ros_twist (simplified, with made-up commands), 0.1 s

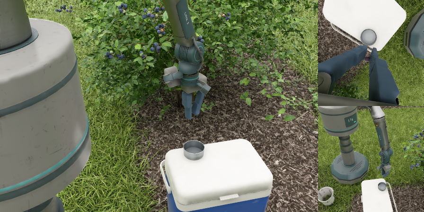R 607 -113 531, 0 -2 -100, -88 47 -1, 12. Camera -252 -573 1188, 69 48 -54, 55 -83 -3

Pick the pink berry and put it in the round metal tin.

twist: {linear: {x: -0.007, y: -0.026, z: -0.108}, angular: {x: -0.15, y: 0.30, z: -0.03}}
gripper: {position: 0.012}
